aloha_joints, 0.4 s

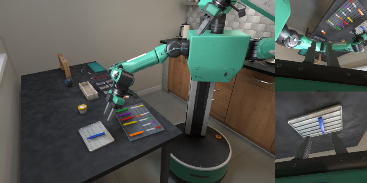R joints 19 68 -10 112 43 -100 73, 532 -574 116, 29 -41 -86, 82 57 0, 50. L joints 111 4 -59 92 125 -90 -17, 350 -148 491, -26 -43 -87, 87 -50 -1, 24. Torso joints 553. Camera 1216 -300 638, -87 -15 -48, -15 99 -3
[1.938, 0.071, -1.035, 1.610, 2.187, -1.578, -0.292, 0.22, 0.336, 1.182, -0.168, 1.954, 0.758, -1.747, 1.272, 0.45, 0.553]

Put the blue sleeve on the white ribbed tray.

done
